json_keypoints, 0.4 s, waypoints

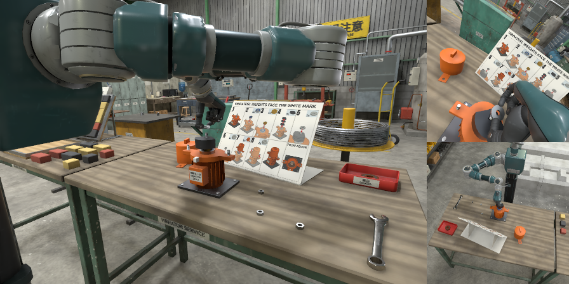R 481 -50 1051, 0 14 -99, 100 -1 0, 14, tips 17 26 107, 17 66 108, 6 45 64, -10 42 57, -21 41 52. Base. Camera -159 -489 1190, 82 53 -23, 53 -85 -4
{"arm": {"points": [480.4, -67.1, 1170.1, 463.5, -49.8, 1051.3, 497.9, -50.3, 1051.3], "thumb": [17.3, 26.0, 106.5], "index": [17.3, 66.1, 107.8], "middle": [6.1, 44.8, 64.1], "ring": [-10.2, 42.2, 57.5], "little": [-21.4, 41.2, 52.0]}, "base": [0.0, 0.0, 0.000]}

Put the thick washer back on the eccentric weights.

{"arm": {"points": [482.5, -69.1, 1159.0, 467.3, -52.2, 1040.2, 498.2, -52.6, 1040.2], "thumb": [16.6, 27.3, 105.4], "index": [17.7, 62.3, 106.4], "middle": [6.1, 44.7, 63.7], "ring": [-10.3, 42.6, 57.4], "little": [-21.0, 41.3, 52.1]}}
